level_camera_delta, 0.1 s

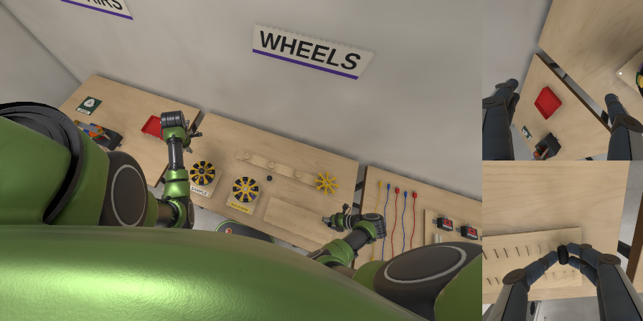R 440 987 91, 0 100 0, 93 0 -37, 12, tips 0 -14 145, 12 14 147, -12 15 147. L -264 817 489, -8 83 55, 12 56 -82, 126, tips 0 75 145, 12 -74 147, -12 -74 147. Base. Camera 1034, 0 91 40, 100 0 0

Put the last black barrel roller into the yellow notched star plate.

R447480518497507502488t500508497i500493498m500493498 L499500500500500500500
